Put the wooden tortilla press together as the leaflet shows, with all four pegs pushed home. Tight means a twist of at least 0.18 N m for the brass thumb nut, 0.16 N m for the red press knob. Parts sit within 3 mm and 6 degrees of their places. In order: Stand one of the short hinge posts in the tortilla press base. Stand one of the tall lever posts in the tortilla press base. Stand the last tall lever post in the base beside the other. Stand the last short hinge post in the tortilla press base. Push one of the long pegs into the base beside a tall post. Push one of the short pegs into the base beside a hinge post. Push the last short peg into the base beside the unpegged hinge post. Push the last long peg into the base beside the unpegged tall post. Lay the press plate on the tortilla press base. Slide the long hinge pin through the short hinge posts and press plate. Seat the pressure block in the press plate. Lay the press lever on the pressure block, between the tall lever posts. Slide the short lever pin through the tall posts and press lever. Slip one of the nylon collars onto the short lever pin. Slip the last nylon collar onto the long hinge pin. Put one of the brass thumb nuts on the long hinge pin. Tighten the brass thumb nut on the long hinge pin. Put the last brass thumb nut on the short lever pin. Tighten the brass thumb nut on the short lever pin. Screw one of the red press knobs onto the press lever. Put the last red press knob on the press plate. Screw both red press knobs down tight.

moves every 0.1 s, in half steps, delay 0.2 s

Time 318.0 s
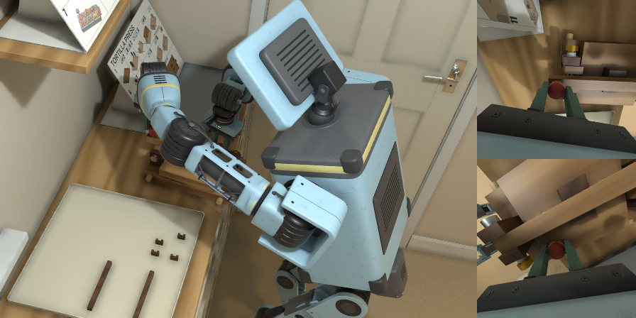C545 R518826584499600500422499563031e560780649 L466815589500600501582500442031e491753515

R500502500499610502500 L502502499498602499500
R500502500498610501500 L502502499498602499500
R501502498498608499500 L502502499498602499500
R501502498498608499500 L502502499498602499500
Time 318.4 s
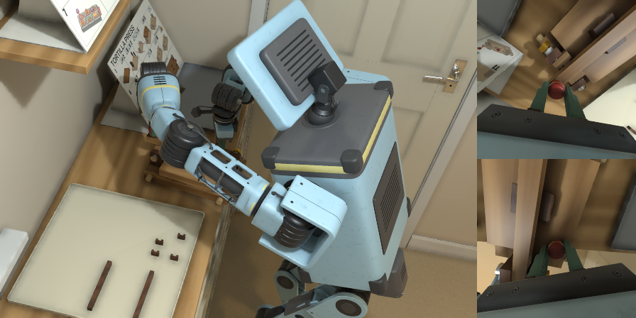C545 R518826584499600500496500600031e560781649 L466815589500600501517501401031e491755515

R501502498498610501500e502504501 L502502499498602499500
R501502498498606501500 L502502499498600499500
R501502498498586501500 L502502499500582500500
R501502498500558500510 L502502499500554500510
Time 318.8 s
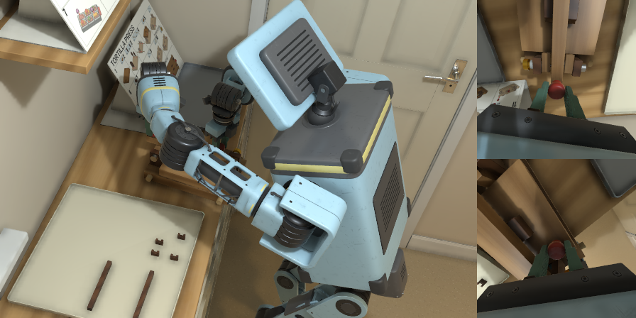C545 R518826585499600500571500570031e560783648 L466815589500600501443501418031e490757515

R501502498500510500508 L502502499499508498508
R501502498500462500500 L502502499499462498500
R499500502500424500500 L500500500500426500500e502490501
R499500502501400498500 L500500500500402500500
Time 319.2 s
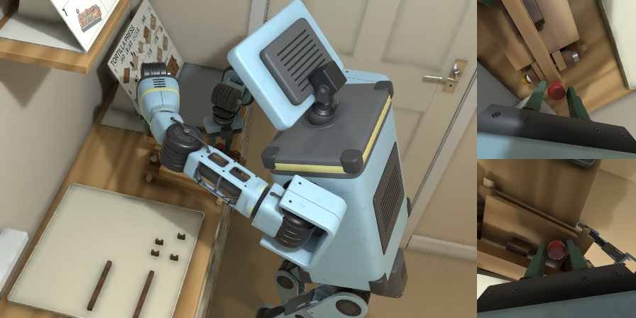C545 R518826584499600500593501536040e559784648 L467815588501600500417501445041e490758514

R500500500501392498500 L500498500500392500500
R499500498500392500500 L500500500500390500500
R500500500502392501500 L500500500500390500500
R500500500502390501500 L500500500500392500500
